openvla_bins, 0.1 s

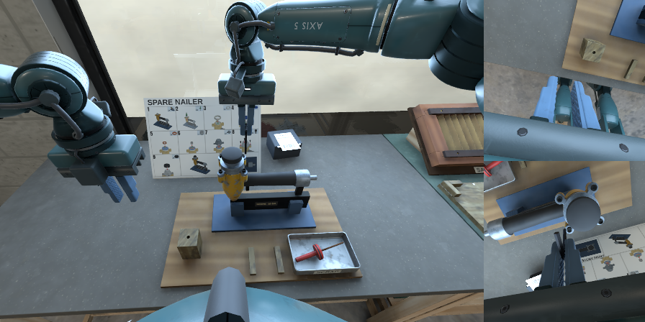R 10 -75 483, 0 75 67, -100 -2 2, 4. L -218 63 384, 1 73 68, 100 -3 3, 19. Base. Head -3 42. Camera 593, 0 -74 -67

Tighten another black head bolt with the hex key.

130 132 123 128 97 99 1 128 128 128 128 128 128 45 128 128 128 128 128
